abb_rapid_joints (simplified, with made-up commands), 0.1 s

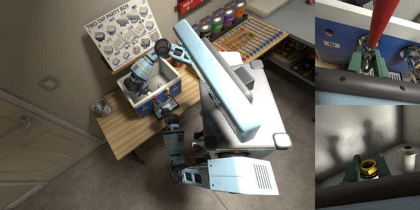R joints 109 35 -123 78 103 -91 -88, 463 -332 147, -37 -27 -89, -72 -52 46, 30. L joints 48 2 -76 101 -3 -48 -137, 387 -218 163, 56 -74 -37, -80 -60 1, 23. Torso joints 502. Base. Camera 207 273 1079, 17 -46 -87, -99 -5 -16
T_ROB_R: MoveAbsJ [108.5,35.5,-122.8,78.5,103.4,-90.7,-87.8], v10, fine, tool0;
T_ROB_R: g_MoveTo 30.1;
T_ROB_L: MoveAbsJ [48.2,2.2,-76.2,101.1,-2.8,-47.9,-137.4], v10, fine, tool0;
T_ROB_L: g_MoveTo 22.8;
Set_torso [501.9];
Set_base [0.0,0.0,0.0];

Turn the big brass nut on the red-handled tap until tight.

T_ROB_R: MoveAbsJ [107.7,33.3,-123.0,75.5,104.5,-93.3,-88.4], v150, fine, tool0;
T_ROB_R: g_MoveTo 0.0;
T_ROB_L: MoveAbsJ [48.4,2.4,-76.3,100.9,-2.3,-47.3,-137.6], v10, fine, tool0;
T_ROB_L: g_MoveTo 0.3;
Set_base [0.1,-0.1,0.0];
